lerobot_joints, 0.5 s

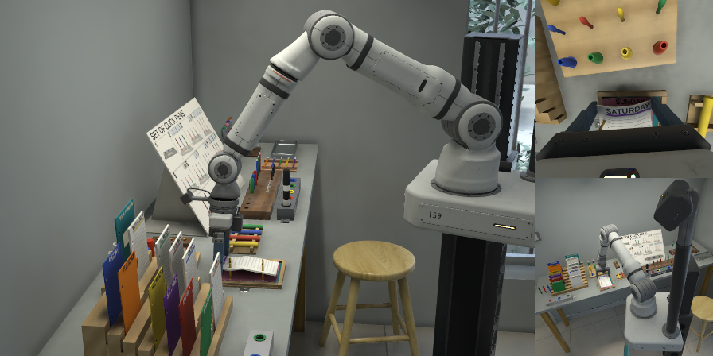R joints 56 54 93 13 29 1, 417 -474 817, 13 1 -99, -92 -37 -13, 94. Torso joints 554. Base. Camera 1723 303 1531, -85 -43 -32, -45 89 0
{"j1.pos": 55.5, "j2.pos": 53.9, "j3.pos": 93.5, "j4.pos": 13.5, "j5.pos": 29.2, "j6.pos": 1.0, "grip.pos": 85, "t1.pos": 554.4, "forward.pos": 0.0, "left.pos": 0.0, "turn_left.pos": 0.0}

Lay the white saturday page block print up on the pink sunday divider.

{"j1.pos": 55.5, "j2.pos": 53.9, "j3.pos": 93.5, "j4.pos": 13.5, "j5.pos": 29.2, "j6.pos": 1.0, "grip.pos": 100, "t1.pos": 554.5, "forward.pos": 0.2, "left.pos": 0.0, "turn_left.pos": 0.0}
